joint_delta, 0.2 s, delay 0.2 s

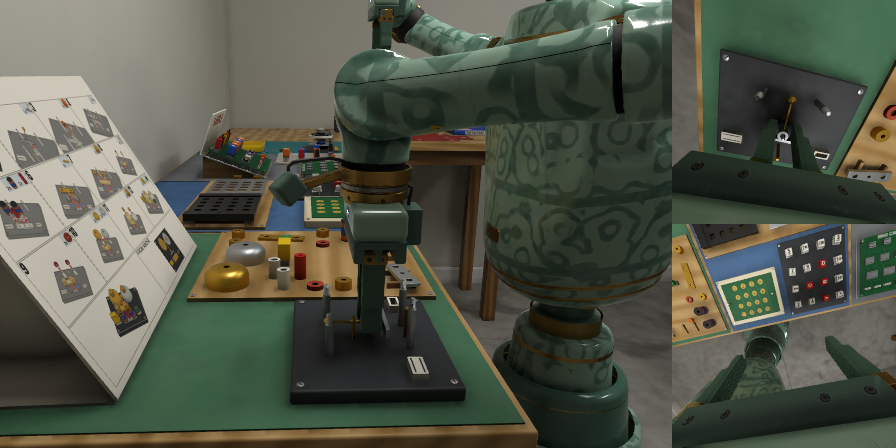R joints 131 58 -79 122 -110 145 -164, 332 -245 302, 0 0 -100, 0 -100 0, 110. L joints 106 78 -106 113 -122 97 6, 423 400 34, 1 0 -100, 0 -100 0, 21. Torso joints 293. Base. Camera 488 893 266, -6 -96 -27, -100 6 1

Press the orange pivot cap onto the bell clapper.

L542499525516498577485500 B500500500
